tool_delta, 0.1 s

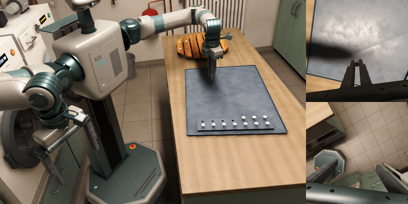R -289 548 462, 0 100 0, -56 0 -83, 128. L 224 699 1102, 0 100 0, 31 0 -95, 14. Base. Camera 791, -7 60 79, 99 12 0

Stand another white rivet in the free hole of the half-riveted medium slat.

R500500500500500500500 L509429500501500500487 B500500500
